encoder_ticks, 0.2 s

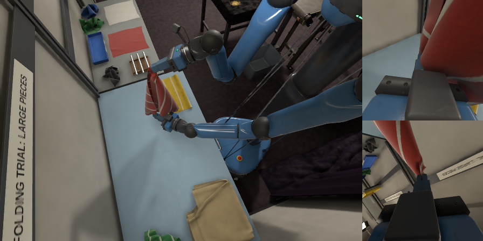R joints -17 21 136 -28 -95 -146, 585 -176 1322, 88 -23 -41, 39 86 34, 3. L joints -26 22 58 77 -24 -87, 646 -154 987, 62 -74 -26, -78 -62 -8, 3. Torso joints 797. Base. Camera 626 282 1826, -11 -39 -91, -94 34 -4
1860,2288,3597,1725,972,381,3,1758,2294,2709,2921,1770,1059,3,797,0,0,2048

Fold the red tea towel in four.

1880,2300,3600,1769,938,391,2,1782,2270,2769,2796,1733,1145,0,797,0,0,2048
